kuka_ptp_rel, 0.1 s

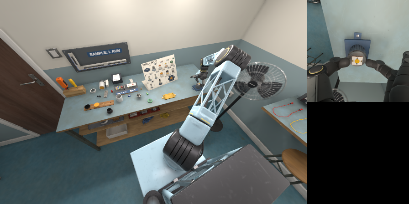R joints 64 59 24 72 -35 51 -22, 576 -684 67, -2 -14 -99, 99 -15 0, 40, tips 0 -33 158, 30 124 157, 0 31 160, -30 124 157. Torso joints 564. Base. Camera 8 170 858, 55 -27 -79, -43 -90 0

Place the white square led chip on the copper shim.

PTP_REL {A1 0.04, A2 -0.30, A3 0.06, A4 0.04, A5 0.14, A6 0.23, A7 -0.10}
GRIP(41.6)
